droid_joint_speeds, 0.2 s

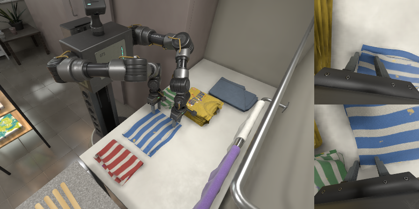R joints 104 -18 -117 101 -64 1 32, 410 63 841, 15 -6 -99, -8 -100 4, 46. L joints 102 0 -127 79 -53 20 -13, 571 52 839, 0 -4 -100, -7 -100 4, 45. Torso joints 688. Base. Camera 821 -550 1649, -39 58 -72, 81 59 4

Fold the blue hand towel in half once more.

[-0.06, 0.00, -0.02, -0.04, -0.01, -0.04, -0.03, 0.58, -0.05, -0.01, -0.02, -0.03, 0.02, -0.03, -0.01, 0.59, 0.000, 0.000, 0.000, 0.00]
